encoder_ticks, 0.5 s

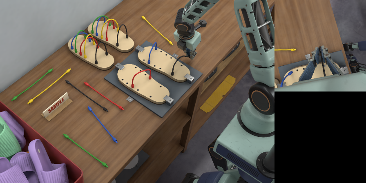R joints 17 34 1 118 -42 31 -67, 435 -209 51, -2 -34 -94, -100 3 1, 10. Torso joints 352. Base. Camera -46 761 1191, 38 -46 -80, -77 -63 0
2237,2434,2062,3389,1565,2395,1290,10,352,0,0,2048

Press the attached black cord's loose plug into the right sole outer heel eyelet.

2597,2469,2287,3252,2081,2606,661,0,351,0,0,2048
